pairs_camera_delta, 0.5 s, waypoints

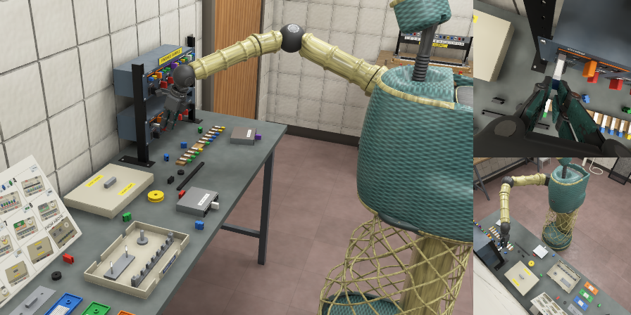R -282 -133 1962, -35 77 53, 34 -42 84, 12. Base. Camera 1851, 4 -89 -46

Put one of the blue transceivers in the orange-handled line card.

position x=-18 y=-2 z=+7 rotation rx=-0.1 ry=+0.3 rz=+0.5 grip=-12 | base forward=+0 left=+0 turn_left=+0.0
